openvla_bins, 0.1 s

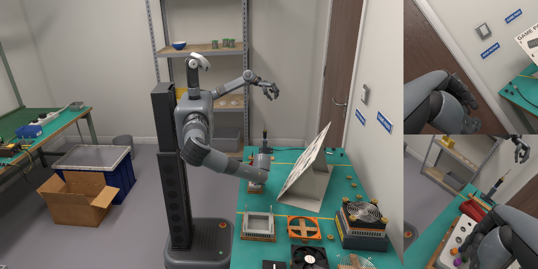R 272 219 1439, 5 83 56, 18 -56 81, 0, tips 24 44 81, 23 47 124, 6 44 75, -13 40 67. L 466 -241 1886, 42 90 15, -79 28 55, 13, tips 17 -32 124, 25 -62 125, 6 -62 125, -13 -40 67. Base. Camera 910, -8 -90 -44

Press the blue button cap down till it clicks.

128 128 128 128 128 128 0 128 128 128 128 128 128 128 128 128 128 128 128 128 128 128 128 128 128 34 128 128 128 128 128 128 128 128 128 128 128 128 128 128 128
